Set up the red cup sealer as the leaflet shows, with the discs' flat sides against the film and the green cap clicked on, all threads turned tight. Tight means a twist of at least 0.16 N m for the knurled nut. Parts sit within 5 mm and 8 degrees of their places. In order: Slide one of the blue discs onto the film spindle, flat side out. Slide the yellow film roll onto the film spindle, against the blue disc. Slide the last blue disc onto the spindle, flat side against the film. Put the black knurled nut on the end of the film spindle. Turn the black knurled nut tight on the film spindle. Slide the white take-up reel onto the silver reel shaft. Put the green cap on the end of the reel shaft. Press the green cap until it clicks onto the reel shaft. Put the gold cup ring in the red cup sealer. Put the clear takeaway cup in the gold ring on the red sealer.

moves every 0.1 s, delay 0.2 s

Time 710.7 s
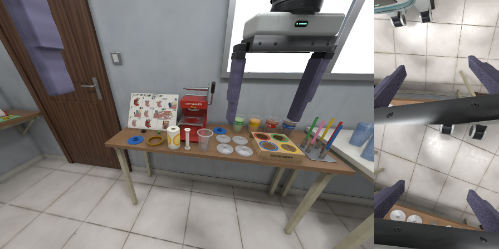C527 R540526313500600500400500497128e589478258 L446505286500600500400500496128e404474235 E498526

hold
R500497500 L500497500
R500490500e500491500 L500490500e500491500
R500483500e500482500 L500483500e500482500
R500480500e500479500 L500480500e499479500
R500483500e501481500 L500483500e499481499
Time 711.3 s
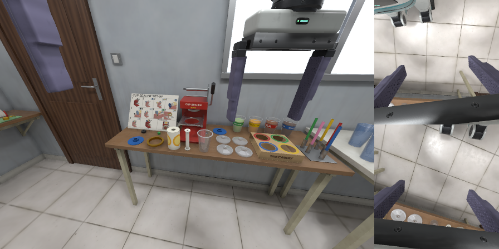C527 R540525313500600500400500497128e588477258 L446505286500600500400500496128e405473235 E498526

R500489500e501487500 L500489500e499487499
hold
L500500500
hold
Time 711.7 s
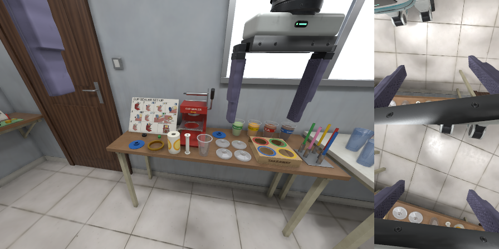C527 R540526313500600500400500496128e589478259 L446506286500600500400500496128e404474235 E498526

hold
hold
B506500504
B519500512
B533501521
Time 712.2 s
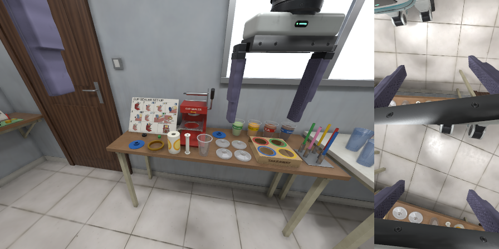C527 R540525313500600500400500496128e589478258 L446505286500600500400500496128e404474235 E498526

R499502504 B544501528
B553501533
B558502536
B559502537
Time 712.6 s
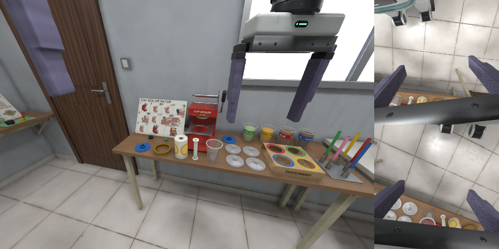C527 R540526313500600500400500497128e589478254 L446505286500600500400500496128e405474233 E498526

L499500500 B557502536
B551502533
B542501527
B531501520
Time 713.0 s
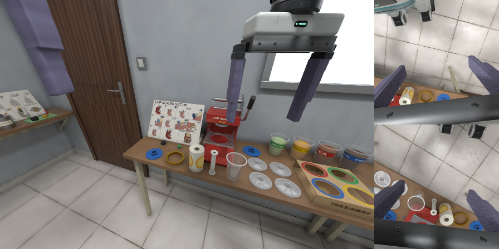C527 R540526313500600500400500497128e589477258 L446505286500600500400500496128e404474235 E498526

B518500511
B506500502
L501499498 B504500491
B509500479
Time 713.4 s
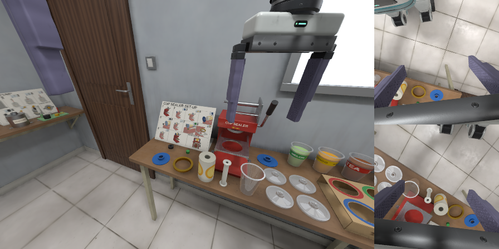C527 R540526313500600500400500497128e588478259 L446505286500600500400500496128e404474235 E498526

R501501502 B516499468
B523499457
L501500501 B528499447
R501500500 L501500501 B532499439
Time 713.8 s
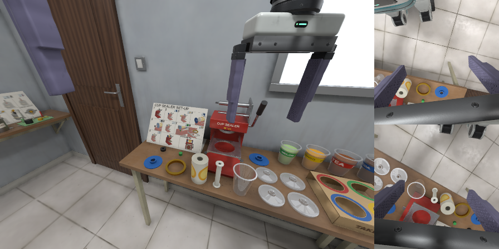C527 R540526313500600500400500497128e589478259 L446505286500600500400500496128e404474235 E498526

B535498433
B537497429
B538497426
B538497425
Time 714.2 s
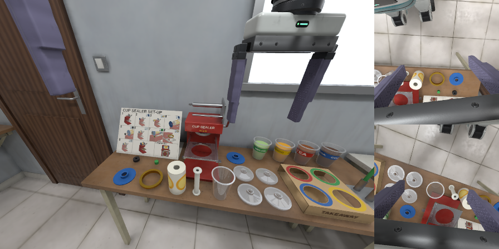C527 R541526313500600500400500497128e588478259 L446505286500600500400500496128e404474230 E498526

B538498426
B536498430
B534498435
B530498441
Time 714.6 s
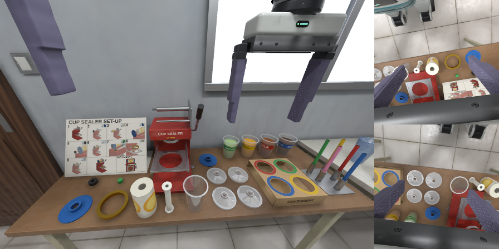C527 R541526313500600500400500497128e588478259 L446505286500600500400500496128e404473231 E498526

B526498449
B521499459
B515500470
L499500499 B509500481
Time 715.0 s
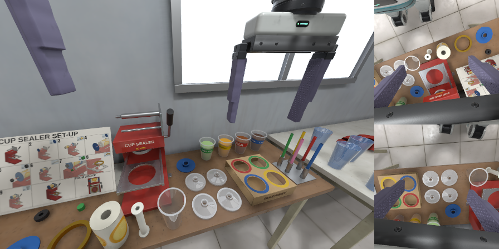C527 R540526313500600500400500497128e588478258 L446505286500600500400500496128e404473233 E498526

R499499499
R499500499 L499500498
hold
hold
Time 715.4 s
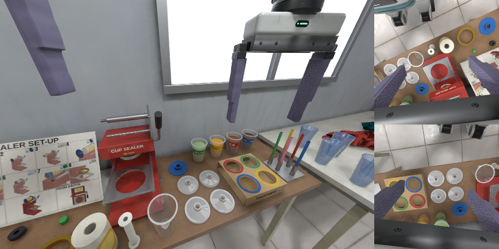C527 R540526313500600500400500497128e589478259 L446505286500600500400500496128e404474235 E498526

R500500501
hold
hold
E502501
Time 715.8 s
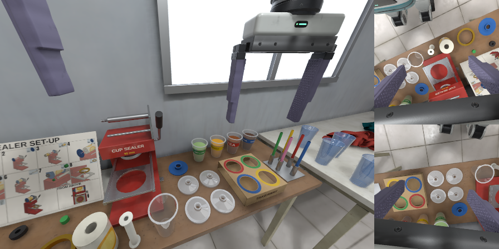C527 R540526313500600500400500497128e589478259 L446505286500600500400500496128e404474235 E498526

E519506
E548514
E581524
E604531
E609533
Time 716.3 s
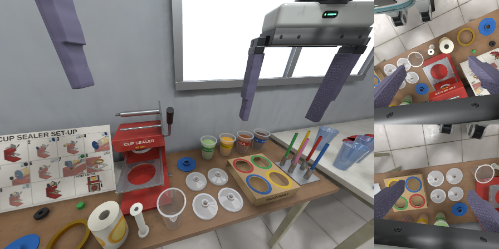C530 R554525305500600500401500514128e593476243 L457504295500600500401500513128e407473251 E508529

E594528
E562518
hold
hold
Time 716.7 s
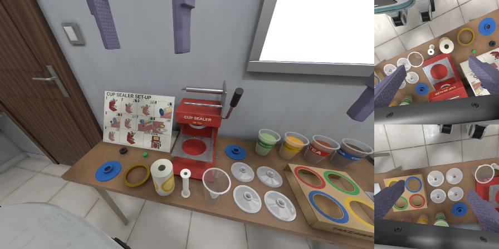C537 R581522277500600500415500553128e591474205 L488502307500600500415500553128e425470288 E532536

hold
hold
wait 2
L494509502499497499500e490507508
L488520505497492497500e478517518
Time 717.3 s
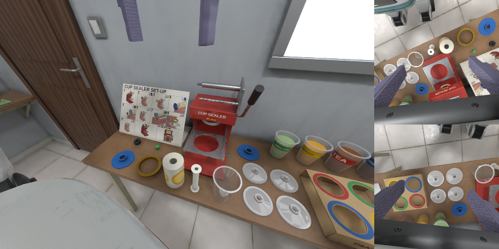C538 R583522274500600500417500556128e590474202 L491501308500600500417500556128e427470292 E534537

L481531510495488495500e468529527
L476538512494486495500e462541532
L475542513493484494500e461549531
L476543513493484494500e463555527
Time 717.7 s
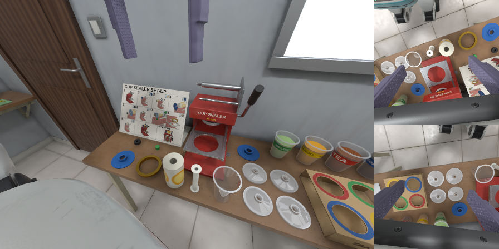C538 R583522274500600500417500556128e590474201 L483514312507600494409508541128e414482303 E534537

L476544513493484494500e466558520
L476544514493483494500e466557509
L477544514493484494500e469556502
L479544514493484495500e472557497
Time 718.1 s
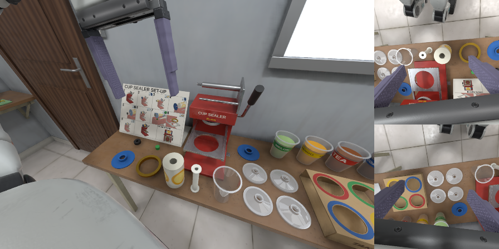C538 R583522274500600500417500556128e590474201 L474532317517598487404520519128e397507311 E534537

L480545514493484495500e475554490
L481545515494484494500
L482545515494484494500
L484547516493484495500
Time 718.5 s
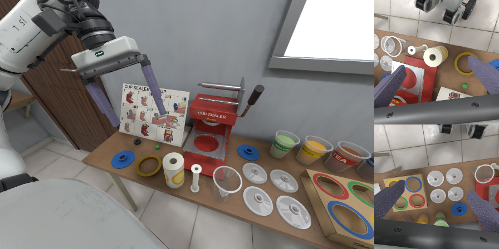C538 R583522274500600500417500556128e590474201 L465552323530594483405529492128e386532307 E534537

L487548517492484495500
L490548517493484494500
L492547517493484494500
L494547517492485494500
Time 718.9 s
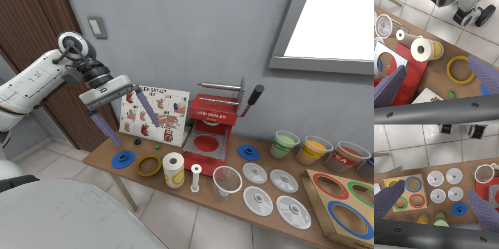C538 R583522274500600500417500556128e590474201 L458576331545587482415536462128e380550296 E534537

L493544517492485494500
L490540517493484495460e497516483
L483533515493484495460
L475526513493484495460
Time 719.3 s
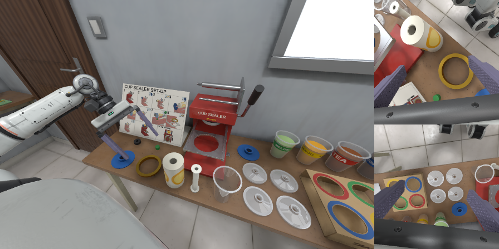C538 R583522274500600500417500556128e590474201 L455593338556581482428537441128e377557287 E534537

L468521511493483495500
L463517510493483496460e499515478
L460515509494483496474e500514479
L459513507495483496500e499510479
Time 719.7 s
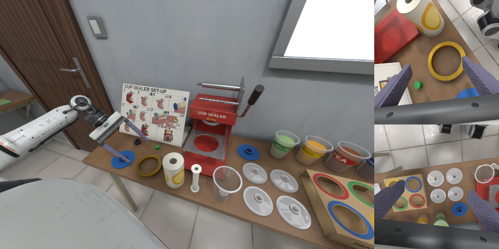C538 R583522274500600500417500556128e590473202 L443605343566574489449534421088e376564278 E534537

L463511505495483496500e500510481
L470509504495483496500
L479508503495483496500
L486506502494482496500
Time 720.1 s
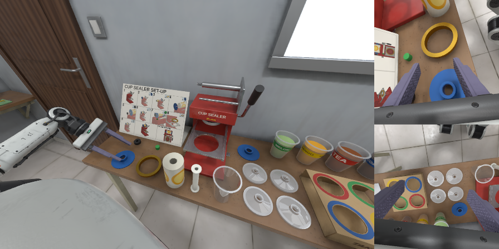C538 R583522274500600500417500556128e590474201 L424611346573568504478529407066e377568269 E534537

L491504502494483496500
L494504502494483495500e504510483
L496503503494483495500
L497502503494483495500
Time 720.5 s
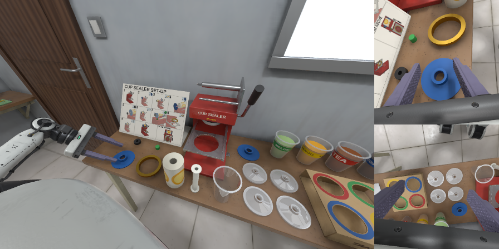C538 R583522274500600500417500556128e590474202 L420613347575565516502522402066e377572261 E534537

L498502502494484494500e499497482
L499502502494484494500e495488482
L499503503494484494500e494485483
L500502503495485495500e496487485
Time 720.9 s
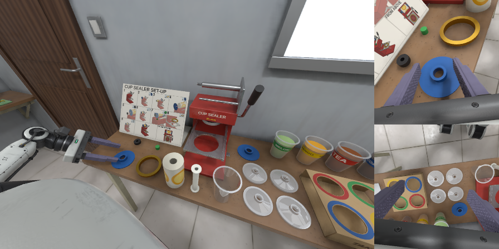C538 R583522274500600500417500556128e590474202 L418614348574560529529511405066e377570253 E534537

L500501502496488496500e497489488
L499501501497492497500
L499501500498496498500
L500500500
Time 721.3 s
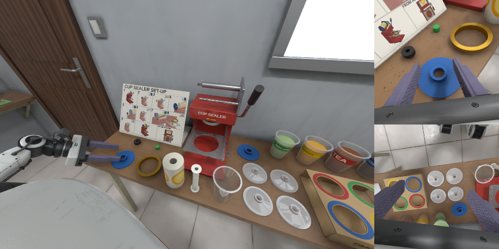C538 R583522274500600500417500556128e590474202 L418615349571558540548501412066e376566248 E534537

hold
hold
L503506501e497493503
L505512502e495489505
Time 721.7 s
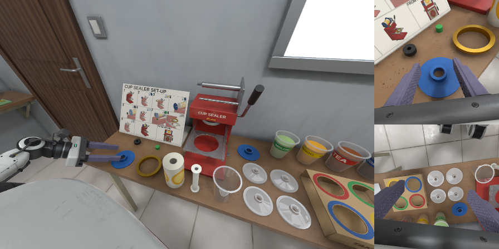C538 R583522274500600500417500556128e590474202 L418615349571557541550500413066e376566248 E534537

L504514502e496491505
L504514502e497493507
L504514502e498496506
L503512502e500502504
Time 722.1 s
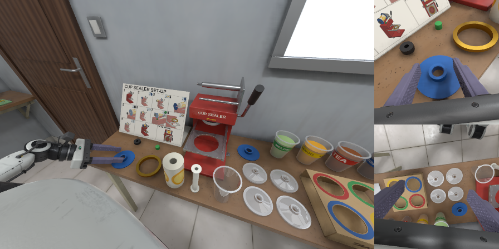C538 R583522274500600500417500556128e590474202 L420621350571557541550500413066e374562250 E534537

L502507501501500501500
hold
L500500500
L499500500499500500464
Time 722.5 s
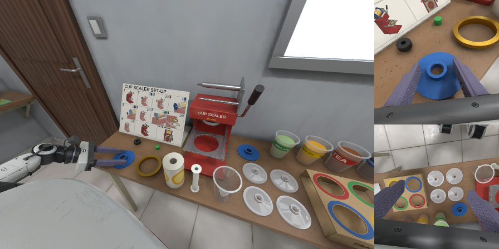C538 R583522274500600500417500556128e590474202 L421624351571557541550501413066e374563251 E534537

hold
L500500501500500500500
hold
hold
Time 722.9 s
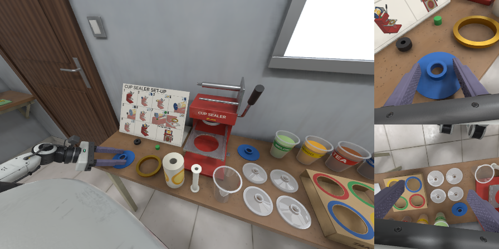C538 R583522274500600500417500556128e590474202 L421624351571558541550500413041e374562252 E534537

hold
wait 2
L504492502501500502500
L509483506501501504500
L518478513502502508500
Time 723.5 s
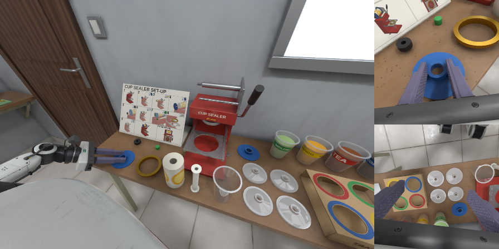C538 R583522274500600500417500556128e590473201 L422623351570558541550501413038e374561252 E534537

L528476521503503511500
L533475524504503513500e494471532
L535475524504502513500e497472535
L536474523505502513500e501473539
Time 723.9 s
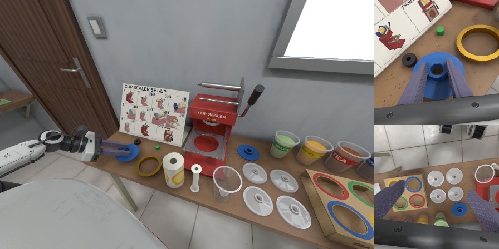C538 R583522274500600500417500556128e590473202 L431614358563566541546510412038e370550262 E534537

L536474522505503513500e505480541
L535473522504502513500e508486542
L533472522504502513500e513492545
L533470521505502514500
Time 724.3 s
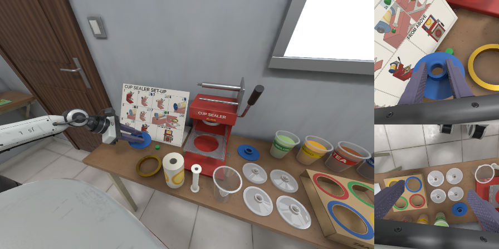C538 R583522274500600500417500556128e590474202 L447602368550575543538526411038e372540280 E534537

L533469519505502515500
L532468518505501515500
L531466517505501514500
L531465515506502515500
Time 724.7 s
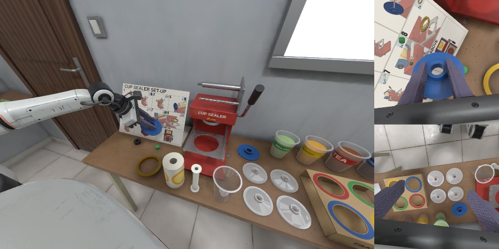C538 R583521274500600500417500556128e590473202 L462589377534581547528539412038e382537301 E534537

L531464514506502516500
L531463513505501516500e548482541
L531463512505500516500e551475535
L531463511506501516500e553476529
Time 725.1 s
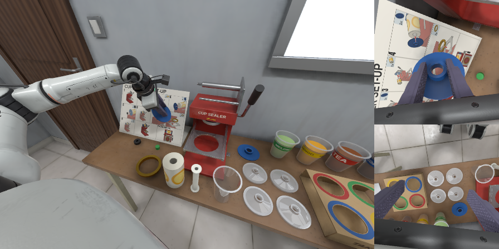C538 R583522274500600500417500556128e590473202 L476573384516583553515551415038e401532321 E534537

L530464511506501517500e556476523
L530467511506500517500
L530470510506500517500
L529477510506499517500
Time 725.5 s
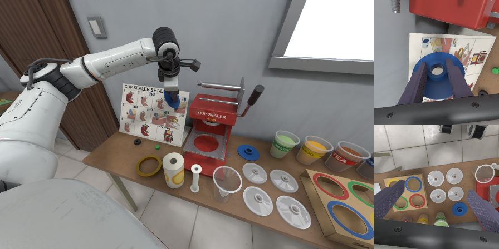C538 R583522274500600500417500556128e590474202 L489556389495580560500560420038e426520332 E534537

L528485511506498517500
L526494510505498517500
L522501507504499516500
L515503503504500512500
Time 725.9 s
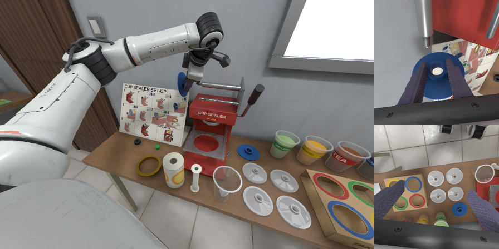C538 R583521274500600500417500556128e590473202 L502547394473571565486564425038e451514333 E534537

L509501500503500507500e519496496
L503500500501500503500e508494497
L501500500
hold
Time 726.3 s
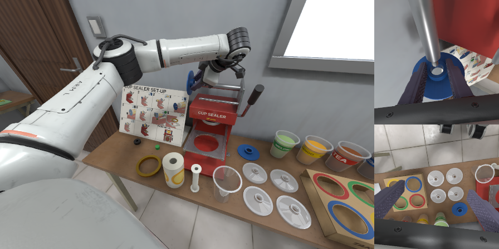C538 R583522274500600500417500556128e590473202 L507548395461562568476564427038e461512331 E534537

L500500500500500500500
L501500500
L505500498
L509500497500501499500
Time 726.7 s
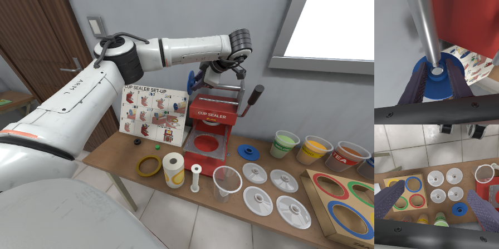C538 R583522274500600500417500556128e590474202 L508548395461562568476564427038e461512331 E534537

L513500496
L516500495
L518500494
L519500494
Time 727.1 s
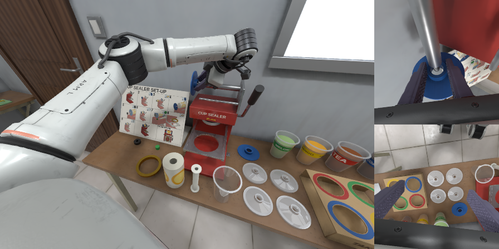C538 R583522274500600500417500556128e590474202 L514548393462563568476564427038e466512330 E534537

L520500493
L522500493
L518500494
L512500496
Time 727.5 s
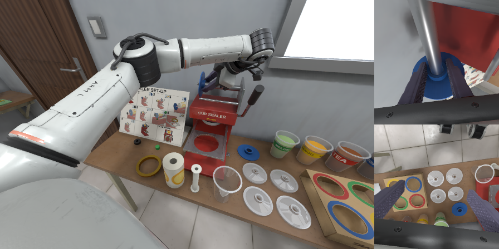C538 R583522274500600500417500556128e590473202 L523548390462563568476564427038e475513327 E534537

L505500498
hold
L500500500
hold
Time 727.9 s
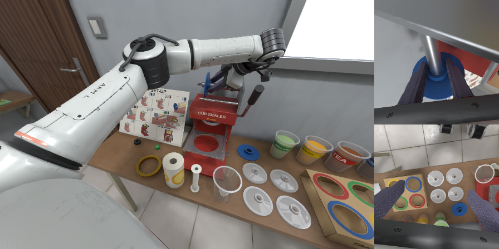C538 R583522274500600500417500556128e590473202 L525548389462562568476564428038e478513326 E534537

L500500500499500500514
hold
hold
hold
hold
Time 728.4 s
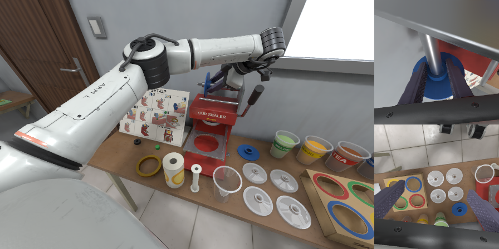C538 R583522274500600500417500556128e590474202 L525548389462563568476564427049e478513326 E534537

hold
L500499499
L500492494500501498500
L499484487499503496500e486481499
L497475479498506493500e474467496
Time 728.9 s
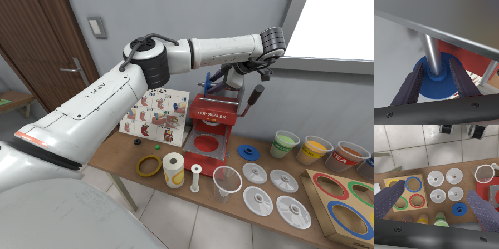C538 R583522274500600500417500556128e590474201 L525548389462563568476564427052e477512326 E534537

L494470476497508490500e463463495
L490474479496510488500e455474499
L487480486495511488500
L485488494494512487500
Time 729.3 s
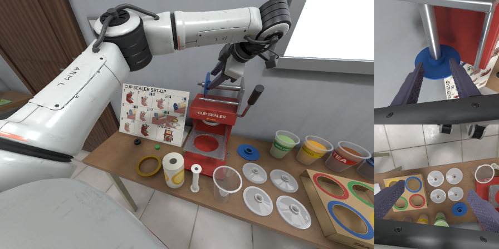C537 R583522274500600500417500556128e590474202 L523535379481570569476565428052e461498325 E534537

L483493500495512487500
L482498505495511487500
L482502508495511487500
L484509513495511487500
